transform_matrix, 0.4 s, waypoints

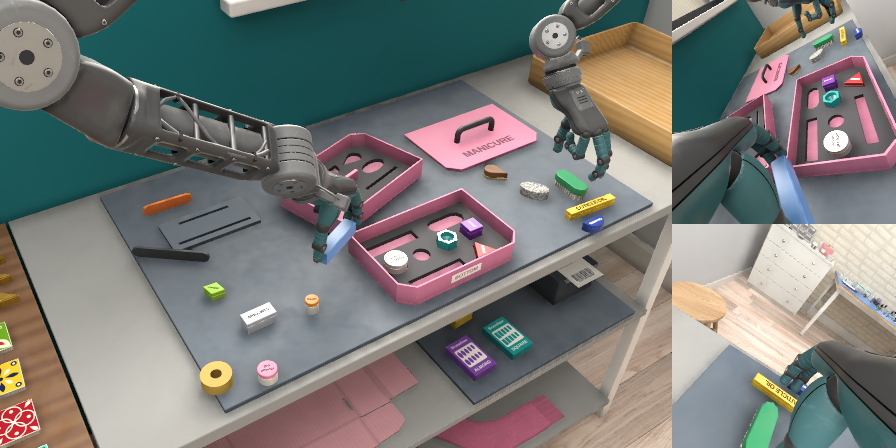R -17 -323 841, 0 -1 -100, -100 3 0, 81, tips 15 -1 125, 24 94 125, 6 94 126, -10 40 66. L 14 169 855, 1 1 -100, -48 88 1, 88, tips 15 3 125, 24 -99 125, 6 -99 125, -10 -42 56. Base. Camera -685 594 1560, 66 -40 -64, -52 -86 0
right matrix: -0.033 -0.999 -0.002 -0.017 -0.999 0.033 -0.006 -0.323 0.006 0.001 -1.000 0.841; gripper: 0.081; thumb: 0.015 -0.001 0.125; index: 0.024 0.094 0.125; middle: 0.006 0.094 0.126; ring: -0.010 0.040 0.066
left matrix: -0.878 -0.479 0.008 0.014 -0.479 0.878 0.012 0.169 -0.013 0.007 -1.000 0.855; gripper: 0.088; thumb: 0.015 0.003 0.125; index: 0.024 -0.099 0.125; middle: 0.006 -0.099 0.125; ring: -0.010 -0.042 0.056
base: 0.000 0.000 0.000

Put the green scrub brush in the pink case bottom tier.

right matrix: -0.026 -1.000 -0.005 -0.017 -1.000 0.026 0.008 -0.323 -0.008 0.006 -1.000 0.841; index: 0.024 0.095 0.125; middle: 0.006 0.095 0.126; ring: -0.010 0.040 0.065
left matrix: -0.976 -0.219 0.008 0.018 -0.219 0.976 0.003 0.092 -0.008 0.001 -1.000 0.856; gripper: 0.073; thumb: 0.015 -0.010 0.126; index: 0.024 -0.093 0.127; middle: 0.006 -0.092 0.125; ring: -0.010 -0.042 0.057
base: 0.000 0.000 0.001
